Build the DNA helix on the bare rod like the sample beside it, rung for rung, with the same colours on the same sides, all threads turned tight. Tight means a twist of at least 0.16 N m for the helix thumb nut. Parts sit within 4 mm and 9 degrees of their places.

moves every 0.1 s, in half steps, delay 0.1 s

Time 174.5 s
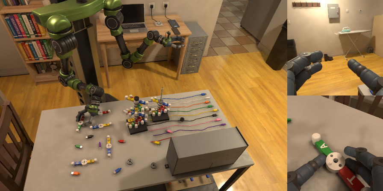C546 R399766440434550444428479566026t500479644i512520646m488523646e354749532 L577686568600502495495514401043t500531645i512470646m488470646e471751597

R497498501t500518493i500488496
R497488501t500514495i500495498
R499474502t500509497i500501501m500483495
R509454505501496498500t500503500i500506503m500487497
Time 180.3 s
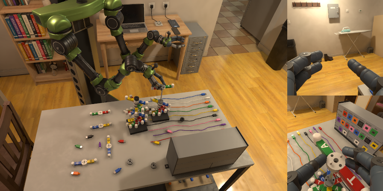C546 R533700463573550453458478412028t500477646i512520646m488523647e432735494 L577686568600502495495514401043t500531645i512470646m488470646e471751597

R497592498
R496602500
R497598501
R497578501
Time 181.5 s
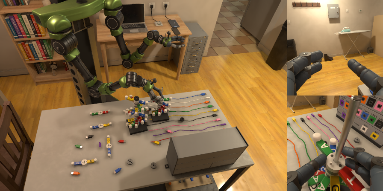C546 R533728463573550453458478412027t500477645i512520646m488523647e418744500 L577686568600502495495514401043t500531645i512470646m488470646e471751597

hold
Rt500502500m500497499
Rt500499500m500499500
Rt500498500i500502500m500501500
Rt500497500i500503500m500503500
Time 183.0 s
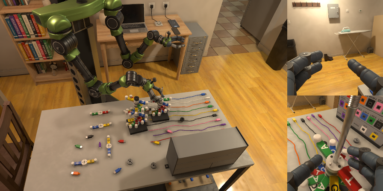C546 R532724463573550453458478412043t500469646i512529646m488530646e419744499 L577686568600502495495514401043t500531645i512470646m488470646e471751597

R441434539500498500500
R443414543500496500500
R464384532500492500500
R486366515500492500500
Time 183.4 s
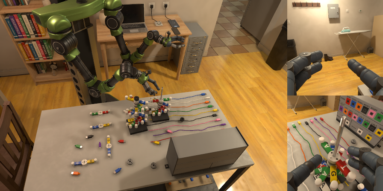C546 R523710470574550454460478411044t500469646i512529646m488530646e421743499 L577686568600502495495514401043t500531645i512470646m488470646e471751597

R504358490500492500500
R513358468500492500500
R515366441500490500500
R513382414500490500500
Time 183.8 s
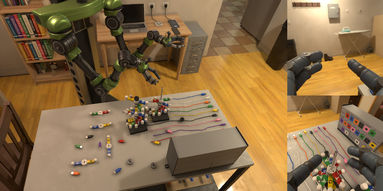C546 R525686466576550458464478409044t500469646i512529646m488530646e437729490 L577686568600502495495514401043t500531645i512470646m488470646e471751597

R509406390500490500500
R501434372500490500500
R490464360501488498500
R481492355501488498500
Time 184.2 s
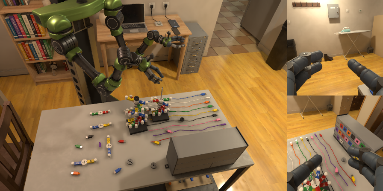C546 R526673445578550463470478407044t500469646i512530646m488530646e442716473 L577686568600502495495514401043t500531645i512470646m488470646e471751597

R471518356500490500500
R465538361500490500500
R458554369498490499500
R452566375498490499500
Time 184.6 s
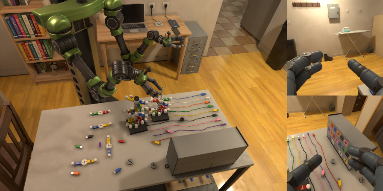C546 R521678421581550469477478405044t500469646i512530646m488530646e434713460 L577686568600502495495514401043t500531645i512470646m488470646e471751597

R448576382500492500500
R444582388500492500500
R441588398500492500500
R438594406500492500500
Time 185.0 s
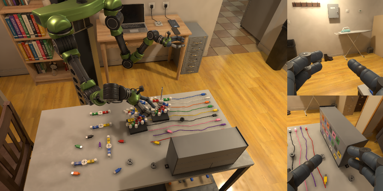C546 R512692400582550473482478404044t500469646i512530646m488530646e424715453 L577686568600502495495514401043t500531645i512470646m488470646e471751597

R434602413500492500500
R433606419500494500500
R432610428500494500500
R432612435500494500500
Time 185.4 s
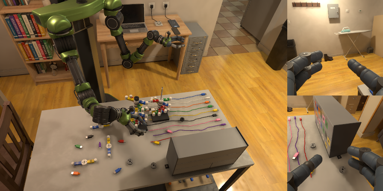C546 R501711385584550477487478403044t500469646i512530646m488530646e415717449 L577686568600502495495514401043t500531645i512470646m488470646e471751597

R432618442500492500500
R433622449499492502500
R436626459499492502500
R444628468499492502500
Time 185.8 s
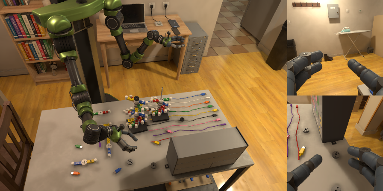C546 R490732376585550482492478403044t500469646i512530646m488530646e408719447 L577686568600502495495514401043t500531645i512470646m488470646e471751597

R455620477500494500500
R470602488500494500500
R483570497
R494536501
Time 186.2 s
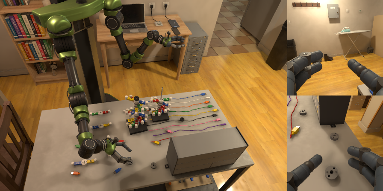C546 R484751373586549485495479402044t500469646i512530646m488530646e405718445 L577686567600502495495514401043t500531645i512470646m488470646e471751597

hold
R499500502
hold
hold
hold
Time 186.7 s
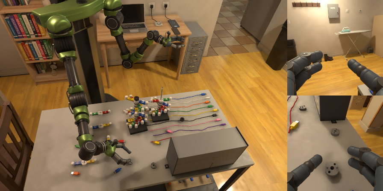C546 R484753373585550485495478402044t500469646i512530646m488530646e405718445 L577686568600502495495514401043t500531645i512470646m488470646e471751597

hold
R501498503
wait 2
R505522503
R509546501
R509562501
R506556501
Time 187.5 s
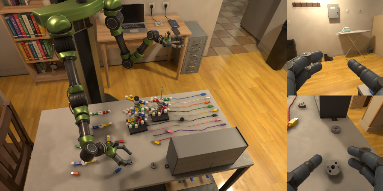C546 R485760373585550485495479402044t500469646i512530646m488530646e406716444 L577686568600502495495514401043t500531645i512470646m488470646e471751597

R502542501
R501530503t500505500i500496500m500496500
R499516502
Rt500505500i500495500m500496500
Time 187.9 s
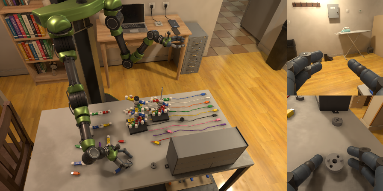C546 R485766372586550485495478402038t500472646i512527646m488527646e407713442 L577686568600502495495514401043t500531645i512470646m488470646e471751597

Rt500505500i500496500m500496500
R498502503499500502500t500505500i500496500m500496500
Rt500501500i500500501m500499500
Rt500509498i500494499m500494499
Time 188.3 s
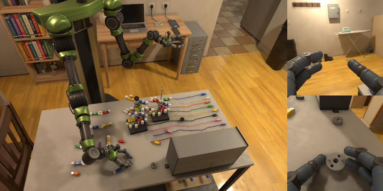C546 R485766373585550485496478402031t500476646i512523647m488524646e407713442 L577686568600502495495514401043t500531645i512470646m488470646e471751597

Rt500518493i500487496m500486496
R497498501t500524489i500482493m500481493
R499488502t500516493i500489496m500483494
R499472502t500507498i500499500m500485496
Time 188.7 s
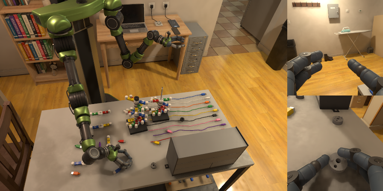C546 R485766372585550485496478403017t500484642i512508641m488527647e407713442 L577686568600502495495514401043t500531645i512470646m488470646e471751597

R501446503500504500500t500499502i500508504m500489498
R503422507500506500500t500498502i500509504m500490498
R514396516498514499500t500499501i500507503m500492499
R527378526498518499500i500505501m500494499
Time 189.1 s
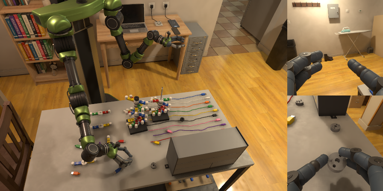C546 R486755373584550482492478403024t500479645i512516645m488525647e406719446 L577686567600502495495514401043t500531645i512470646m488470646e471751597

R539366536499522497500t500501500
R546364540501522498500
R551366543501522498500
R553368544500522500500
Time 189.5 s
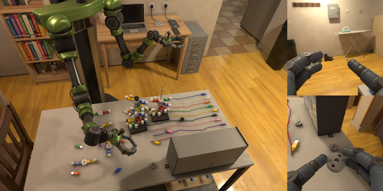C546 R493732379581550471479478405027t500478646i512519646m488524647e408725453 L577686568600502495495514401043t500531645i512470646m488470646e471751597

R555370548500522500500
R558374554499522497500
R560380563499522497500
R561386573499524497500m500496499
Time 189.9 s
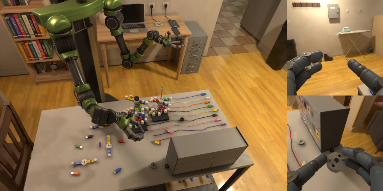C546 R503710387577550460466478409027t500478646i512519646m488524647e416724456 L577686568600502495495514401043t500531645i512470646m488470646e471751597

R558392585500524500500
R557404598500524500500
R551420611500524500500
R546438624499524497500
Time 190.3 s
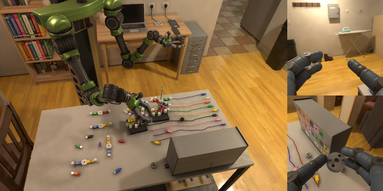C546 R514693403570550449453478414027t500478646i512519646m488524647e426722462 L577686568600502495495514401043t500531645i512470646m488470646e471751597

R535458634499522497500
R528474642501520498500
R519490645500518500500
R513502647500518500500
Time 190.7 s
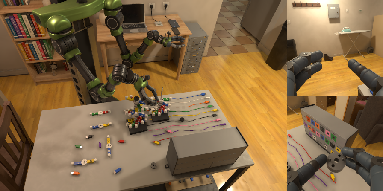C546 R519687427563550440442478421027t500478646i512519646m488524647e433726475 L577686568600502495495514401043t500531645i512470646m488470646e471751597

R506512647500516500500
R503518645500514500500
R498526642500512500500
R497528634500510500500
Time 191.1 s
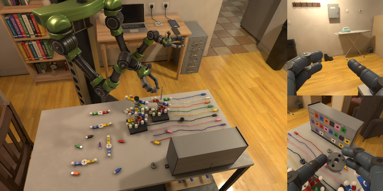C546 R520690452557550435435478427027t500478646i512519646m488524647e435732492 L577686568600502495495514401043t500531645i512470646m488470646e471751597

R497524613500508500500
R496518587500506500500
R495512551
hold
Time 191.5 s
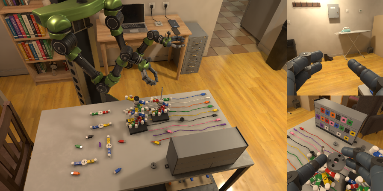C546 R520694469554549432432478430027t500478646i512519646m488524647e433736504 L577686568600502495495514401043t500531645i512470646m488470646e471751597

hold
R498498499
hold
hold
hold
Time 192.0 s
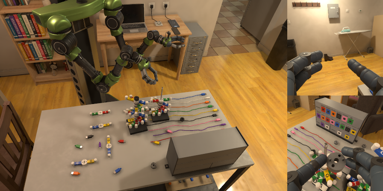C546 R520694469554550432432478430027t500478646i512519646m488524647e433736504 L577686568600502495495514401043t500531645i512470646m488470646e471751597

hold
R497500498
hold
hold
R496498500
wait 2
R521500489500502500500
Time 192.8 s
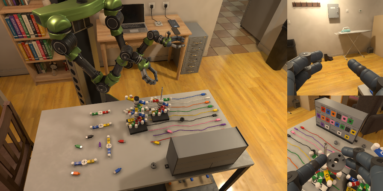C546 R520694469554550432432478430027t500478646i512519646m488524647e433736504 L577686568600502495495514401043t500531645i512470646m488470646e471751597

R547502477500504500500
R564502469
R564502469500504500500
R550502476500504500500
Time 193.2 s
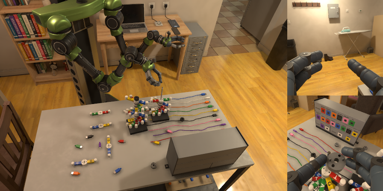C546 R529695465552550431431478431027t500478646i512519646m488524647e437733502 L577686568600502495495514401043t500531645i512470646m488470646e471751597

R531500484501504498500
R514502492
R502504497
R498510499
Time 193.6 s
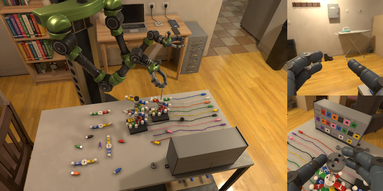C546 R534696463551550430430478432027t500478646i512519646m488524647e439731501 L577686568600502495495514401043t500531645i512470646m488470646e471751597

R496510500
R498508499
R498506499
R497508501
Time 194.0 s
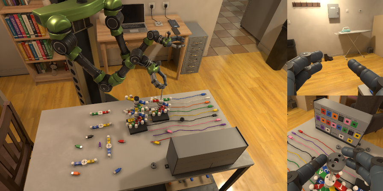C546 R534698463552550430430478432027t500478646i512519646m488524647e438732502 L577686568600502495495514401043t500531645i512470646m488470646e471751597

R496506500
R496504500
hold
hold
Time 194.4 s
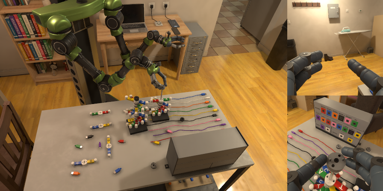C546 R534699463552550430430478432027t500478646i512519646m488524647e438732502 L577686568600502495495514401043t500531645i512470646m488470646e471751597

hold
R497524501
R497554501
R497590501
R496604500
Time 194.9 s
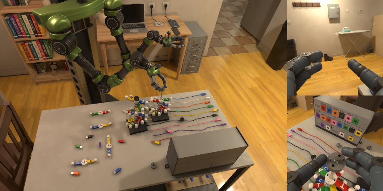C546 R534706463551550430430478432027t500478646i512519646m488524647e433736503 L577686568600502495495514401043t500531645i512470646m488470646e471751597

R496600500
R496580500
R498554499
R498534499
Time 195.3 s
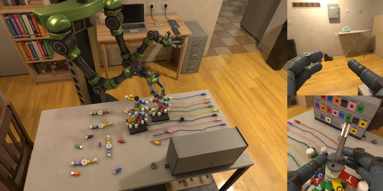C546 R533722463551550430430478432027t500478646i512519646m488524647e425742505 L577686568600502495495514401043t500531645i512470646m488470646e471751597

R498524499
R497518501
R497512501
hold
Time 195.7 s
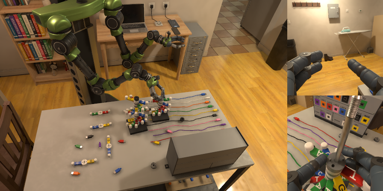C546 R534725463552550430430479432027t500478646i512519646m488524647e423743505 L577686568600502495495514401043t500531645i512470646m488470646e471751597

hold
R498500499t500501499m500497499
R498498499t500501500m500499500
Rt500499500i500501500m500501500
Rt500497500i500503500m500502500
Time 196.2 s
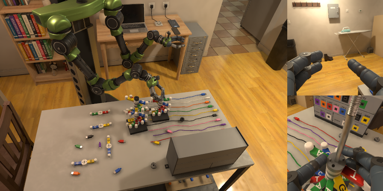C546 R534725463552550430430479432027t500478645i512519646m488525647e423743505 L577686568600502495495514401043t500531645i512470646m488470646e471751597

Rt500496500i500504500m500503500
Rt500495500i500505500m500504500
Rt500493501i500506501
Rt500493501m500501500
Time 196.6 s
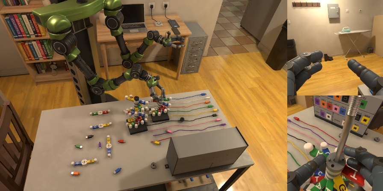C546 R534725463552550430430479432036t500474645i512524646m488529647e423743505 L577686568600502495495514401043t500531645i512470646m488470646e471751597

R497498501t500494500i500504500
R497494501t500496500i500504500m500501500
R492476505t500499500
R487456513t500501500
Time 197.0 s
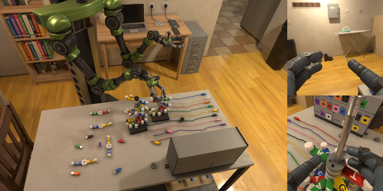C546 R533724463552550430430478432044t500468646i512529646m488529647e423742505 L577686568600502495495514401043t500531645i512470646m488470646e471751597

R471444536
R449448556500504500500
R413464557500516500500
R385484542500532500500
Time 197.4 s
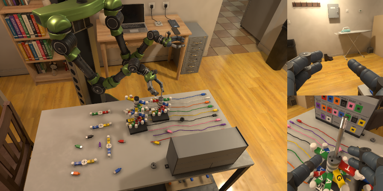C546 R526716471550550429428479434044t500469646i512530646m488530647e423743508 L577686568600502495495514401043t500531645i512470646m488470646e471751597

R363504517500542500500
R354518497500544500500
R353528480500546500500
R355532469499546502500
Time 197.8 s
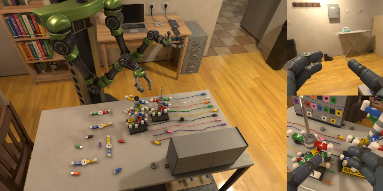C546 R502718472531550419414479453044t500469646i512530646m488530647e410749513 L577686568600502495495514401043t500531645i512470646m488470646e471751597

R358536460499550502500
R362538450499552502500
R364540442500556500500
R367540437500558500500
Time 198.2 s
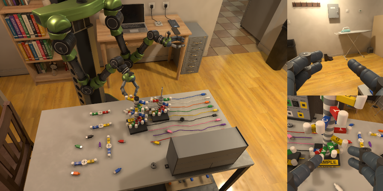C546 R477724464506550414404478481044t500469646i512530646m488530647e395753513 L577686568600502495495514401043t500531645i512470646m488470646e471751597

R370542432500560500500
R372540429499562502500
R373540427499562502500
R372540426499562502500
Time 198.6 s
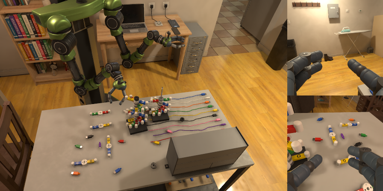C546 R454731452475550417404478515044t500469646i512530646m488530647e386754514 L577686568600502495495514401043t500531645i512470646m488470646e471751597

R371538428500562500500
R370538429500560500500
R369536431500558500500
R370534437499552502500
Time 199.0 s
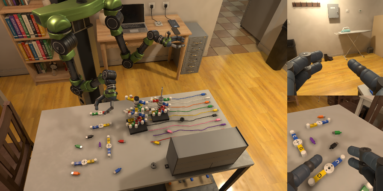C546 R432738440448551431415478548044t500469646i512530646m488530647e380754514 L577686568600502495495514401043t500531645i512470646m488470646e471751597

R385528446499542502500
R407522460499532502500
R443512474
R472506488498508499500
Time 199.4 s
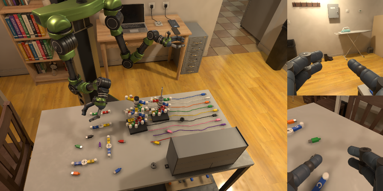C546 R415742432434550444427478565044t500469646i512530646m488530647e377754516 L577686568600502495495514401043t500531645i512470646m488470646e471751597

hold
hold
hold
B503503500
B511513500
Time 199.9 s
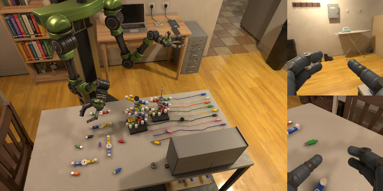C546 R414742432434550444428479566044t500469646i512530646m488530647e377754517 L577686568600502495495514401043t500531645i512470646m488470646e471751597

B521525500
B529535499
B532537499
B528532499
